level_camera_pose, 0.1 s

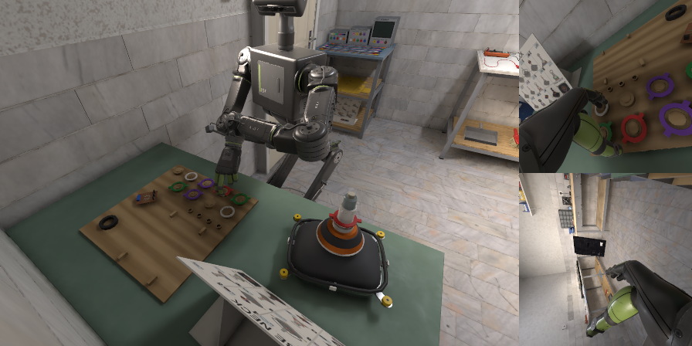R 260 476 863, 80 -34 50, 59 59 -55, 96, tips 15 -12 123, 21 106 124, 4 106 125, -13 107 122, -28 104 102. L -136 572 663, -1 100 -3, 31 3 95, 82, tips 15 2 125, 24 -95 126, 6 -95 125, -9 -40 66, -22 -39 59. Base. Camera 650, -2 62 78, 100 3 0
R565619466580466550559559445096t500500500i500500500m500500500r500500500l500500500 L466643416499600497531503595082t500500500i500500500m500500500r500500500l500500500 B500500500

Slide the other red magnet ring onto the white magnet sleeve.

L461646422500600498529502596083m500499500
